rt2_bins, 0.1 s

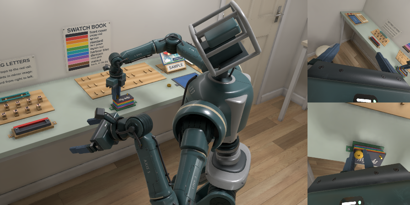R 560 -181 62, -1 0 -100, -17 -98 1, 24. L 367 429 315, 88 0 -48, 9 -98 17, 110. Base. Camera -64 1063 934, 26 -80 -54, -93 -36 7

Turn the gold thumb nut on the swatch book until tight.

0 128 128 128 128 128 127 147 128 128 128 128 128 128 0 128 128 128
